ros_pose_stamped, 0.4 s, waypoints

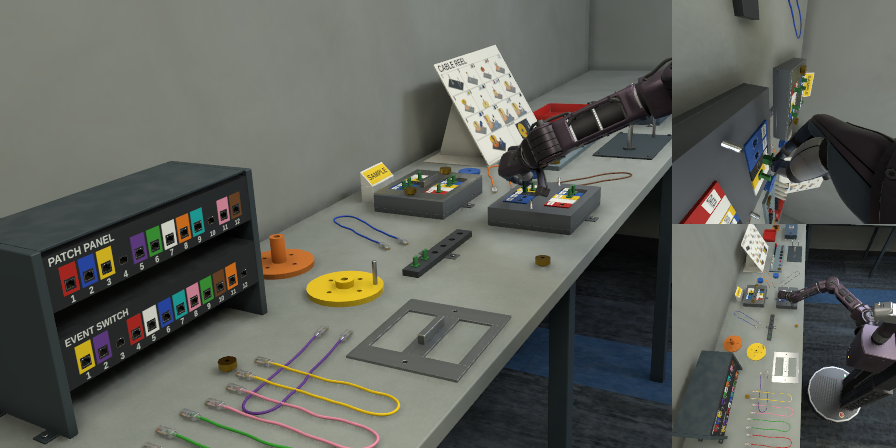R 634 -444 78, 14 -79 -60, 98 18 -1, 0, tips 13 34 104, 14 46 105, 6 37 54, -8 35 49, -18 35 44. Base. Camera -170 913 529, 67 -67 -32, -72 -69 -8
pose: {position: {x: 0.6337, y: -0.4444, z: 0.0780}, orientation: {x: 0.572, y: 0.688, z: -0.290, w: 0.340}}
gripper: {position: 0.0000}
thumb: {thumb_x: 0.0132, thumb_y: 0.0336, thumb_z: 0.1044}
index: {index_x: 0.0139, index_y: 0.0460, index_z: 0.1053}
middle: {middle_x: 0.0059, middle_y: 0.0370, middle_z: 0.0541}
ring: {ring_x: -0.0083, ring_y: 0.0355, ring_z: 0.0486}
little: {little_x: -0.0185, little_y: 0.0348, little_z: 0.0441}
base: {forward: 0.0000, left: 0.0000, turn_left: 0.000}

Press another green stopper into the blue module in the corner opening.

pose: {position: {x: 0.6346, y: -0.4446, z: 0.0720}, orientation: {x: 0.568, y: 0.686, z: -0.291, w: 0.349}}
thumb: {thumb_x: 0.0142, thumb_y: 0.0377, thumb_z: 0.1034}
index: {index_x: 0.0138, index_y: 0.0420, index_z: 0.1043}
middle: {middle_x: 0.0059, middle_y: 0.0369, middle_z: 0.0561}
ring: {ring_x: -0.0083, ring_y: 0.0345, ring_z: 0.0507}
little: {little_x: -0.0175, little_y: 0.0338, little_z: 0.0451}
base: {forward: 0.0001, left: -0.0001, turn_left: 0.000}
